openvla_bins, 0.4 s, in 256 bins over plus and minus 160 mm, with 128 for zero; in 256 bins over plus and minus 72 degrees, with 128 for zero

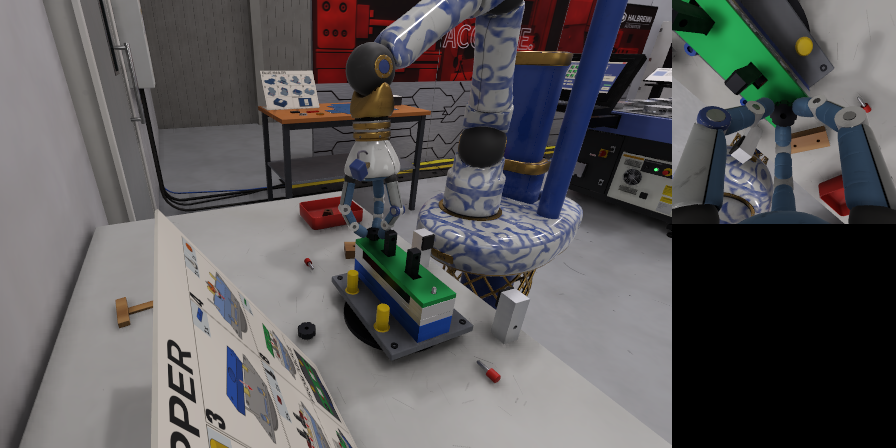R 65 7 606, 5 95 30, -67 -19 72, 23, tips 0 -20 146, 17 9 145, -17 9 146. Base. Camera 394, 2 -90 -44

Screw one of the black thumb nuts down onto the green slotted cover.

128 128 128 132 209 154 13 128 128 128 128 128 128 128 127 128 128 128 128
